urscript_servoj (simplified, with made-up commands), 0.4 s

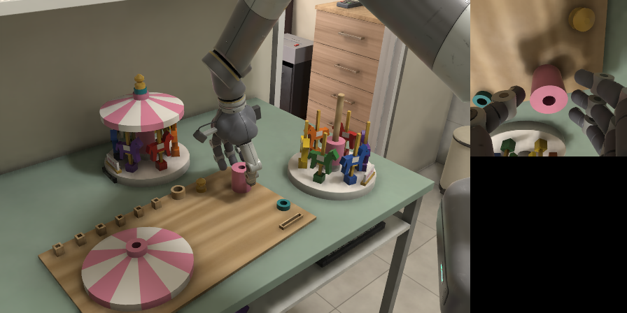R joints 11 48 -21 93 -4 46 -1, 572 -312 68, -7 -18 -98, 75 -66 7, 63, tips 0 -44 176, 30 42 178, 0 42 178, -30 42 178. Torso joints 830. Base. Camera 273 569 635, 29 -82 -50, -94 -34 1
servoj([0.1878, 0.8461, -0.3749, 1.6303, -0.0696, 0.8019, -0.0253])
rq_move(149)
set_thumb([0.000, -0.044, 0.176])
set_index([0.030, 0.042, 0.178])
set_middle([0.000, 0.042, 0.178])
set_ring([-0.030, 0.042, 0.178])
set_torso([0.830])
set_base([0.000, 0.000, 0.0000])

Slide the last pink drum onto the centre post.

servoj([0.1881, 0.8459, -0.3747, 1.6309, -0.0693, 0.8009, -0.0256])
rq_move(178)
set_thumb([0.000, -0.034, 0.176])
set_index([0.030, 0.043, 0.178])
set_middle([0.000, 0.033, 0.178])
set_ring([-0.030, 0.043, 0.178])
